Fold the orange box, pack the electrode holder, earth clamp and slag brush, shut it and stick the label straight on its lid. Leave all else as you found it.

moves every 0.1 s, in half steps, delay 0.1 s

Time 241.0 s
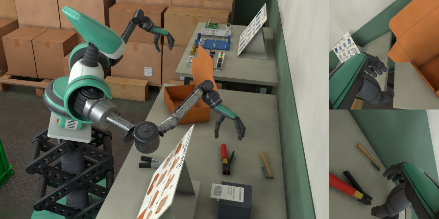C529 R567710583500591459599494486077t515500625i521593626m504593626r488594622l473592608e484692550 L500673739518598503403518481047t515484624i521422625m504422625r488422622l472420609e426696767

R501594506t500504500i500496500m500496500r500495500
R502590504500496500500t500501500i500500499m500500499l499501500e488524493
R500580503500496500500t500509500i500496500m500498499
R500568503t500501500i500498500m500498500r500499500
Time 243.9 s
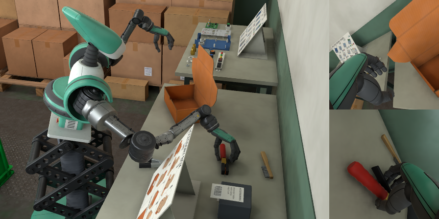C529 R568738585500591459599494489045t513519624i521581625m504578625r488571622l472563609e480701549 L500673739518598503403518481047t515484624i521422625m504422625r488422622l472420609e426696767

Rt502501500i500499500r500503500l500503501
Rt503512498i500493499m500497499l500515500
Rt504524494i500487498m500493498
Rt504532490i500483497m500491498r500499499l501510499
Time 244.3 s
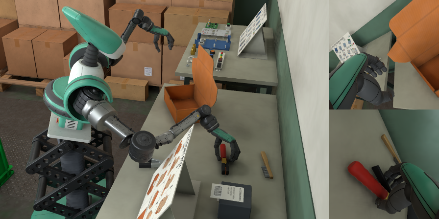C529 R568738585501591459599494489039t514524624i521578625m504576625r488573622l472573610e480701549 L500673739518598503403518481047t515484624i521422625m504422625r488422622l472420609e426696767

Rt504528491r500497499
R500500500t504528491i500482497m500490498r500496499l500499500
R500490500l500498500
R500474500t503527491
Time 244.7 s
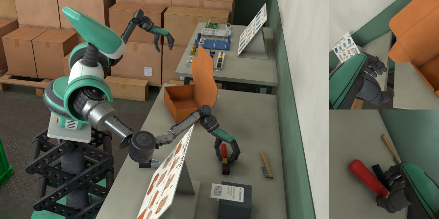C529 R568738585500591459599495489037t515525624i521578625m504576625r487572621l472575609e480701549 L500673739518598503403518481047t515484624i521422625m504422625r488422622l472420609e426696767

R500446500t501520494i500486498m500492498r500499500
R500422500t501522494r500499500
R499396502t501525492i499484497m500491498
R492382507500498500500t502528491i499482497m500490498r500498500e515458504
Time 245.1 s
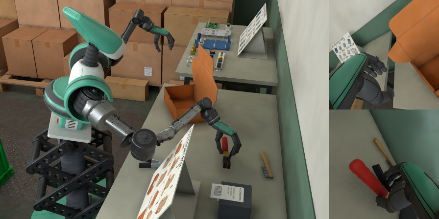C529 R568723585501591459599494489037t515525624i521578625m504575625r487571621l473574609e482696549 L500673739518598503403518481047t515484624i521422625m504422625r488422622l472420609e426696767

R471388521500496500500e511460499
R446406537500494497500e505470496
R421436553500494497500m500490497r501500500e501488496
R407454565501492496500e500496497
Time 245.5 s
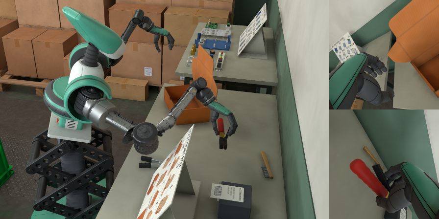C529 R558704591504591459599492493037t515525624i521578625m504575625r487570621l473574609e483690548 L500673739518598503403518481047t515484624i521422625m504422625r488422622l472420609e426696767

R403474574501490496500e505504506
R407480582499490494500e513502520
R420486595501490496500e526474532
R437490605501490496500e534440538
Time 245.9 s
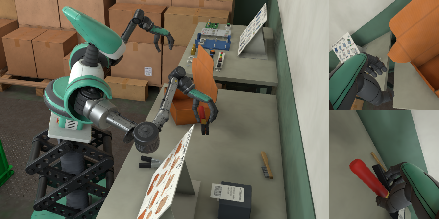C529 R540700608511591460599488500037t515525624i521578625m504575625r488571621l473574609e486689551 L500673739518598503403518481047t515484624i521422625m504422625r488422622l472420609e426696767

R459498615500492497500t501528490r500499500e542436560
R477502621501492496500e543448581
R489506625501490496500e538448588
R495506625501490496500e530434592
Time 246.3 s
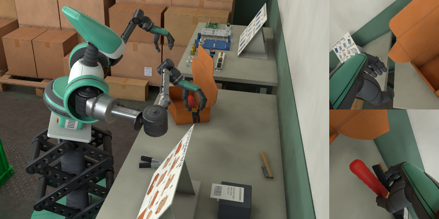C529 R534700632516591461599485506037t514525624i521578625m504575625r488571621l473574609e494677566 L500674739518598503403518481047t515484624i521422625m504422625r488422622l472420609e426696767

R499504623502490494500e520418596
R497504622502490494500e510424599
R497504622502490494500e504452606
R498506624502490494500e500482608
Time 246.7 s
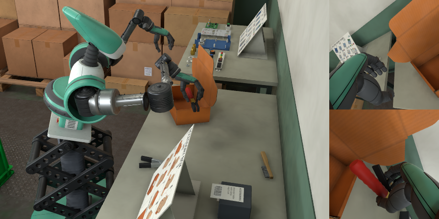C529 R534702658522590462597481513037t514525624i521578625m504575625r488571621l473574609e497663587 L500673739518598503403518481047t515484624i521422625m504422625r488422622l472420609e426696767

R498506624502490494500e494500609
R498506624502490494500e487506609
R498506624502490494500e479514610
R496506616502490494500e473520600
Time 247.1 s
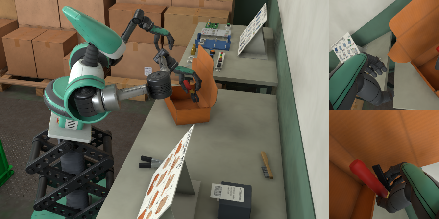C529 R534703683528589464596478519037t514525624i521578625m504575625r488571621l473574609e494664610 L500674739518598503403518481047t515484624i521422625m504422625r488422622l472420609e426696767

R497502576
L498500499
R502498501501498498500
hold
